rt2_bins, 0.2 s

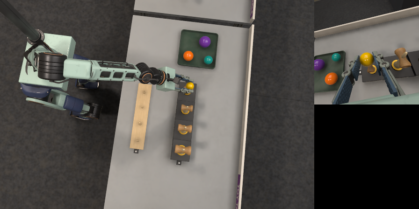R 709 -30 162, 72 7 -69, 10 -100 -1, 36. Base. Camera 609 -371 1499, -3 17 -98, 99 13 0

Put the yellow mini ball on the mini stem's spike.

0 128 128 123 128 128 128 255 128 128 128
